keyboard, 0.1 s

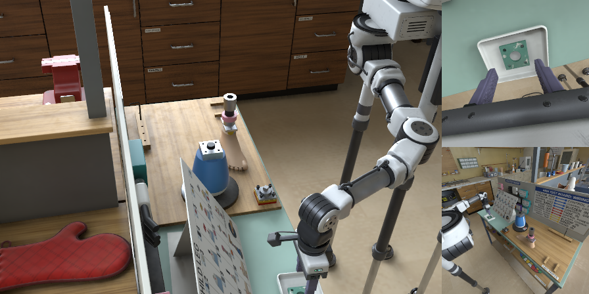R 224 991 764, 0 100 1, -15 -1 99, 62. Base. Camera 1865, 2 62 79, 100 -3 0

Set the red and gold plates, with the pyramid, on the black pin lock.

> r1
